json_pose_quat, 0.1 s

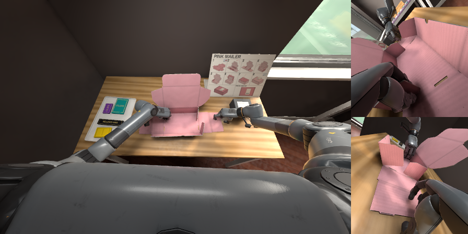R 503 -293 806, 1 19 -98, 32 93 18, 32, tips 18 13 109, 27 80 112, 6 44 75, -13 40 67. L 495 90 820, 20 1 -98, -17 98 -2, 0, tips 18 -40 123, 24 -53 124, 6 -52 123, -13 -50 120. Base. Head 3 61. Camera 109 3 1542, 48 2 -88, 4 -100 0
{"right": {"position": [0.503, -0.293, 0.806], "rotation": [0.010, -0.161, -0.982, -0.093], "gripper": 0.032, "thumb": [0.018, 0.013, 0.109], "index": [0.027, 0.080, 0.112], "middle": [0.006, 0.044, 0.075], "ring": [-0.013, 0.040, 0.067]}, "left": {"position": [0.495, 0.090, 0.820], "rotation": [0.100, -0.088, 0.991, -0.003], "gripper": 0.000, "thumb": [0.018, -0.040, 0.123], "index": [0.024, -0.053, 0.124], "middle": [0.006, -0.052, 0.123], "ring": [-0.013, -0.050, 0.120]}, "base": [0.000, 0.000, 0.000], "head": [0.044, 1.070]}

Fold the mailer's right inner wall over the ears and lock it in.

{"right": {"position": [0.503, -0.289, 0.801], "rotation": [0.012, -0.160, -0.982, -0.097], "gripper": 0.034, "thumb": [0.018, 0.011, 0.111]}, "left": {"position": [0.491, 0.094, 0.800], "rotation": [0.091, -0.085, 0.992, 0.005], "thumb": [0.021, -0.068, 0.109], "index": [0.023, -0.036, 0.116], "middle": [0.006, -0.047, 0.120], "ring": [-0.013, -0.047, 0.119]}}
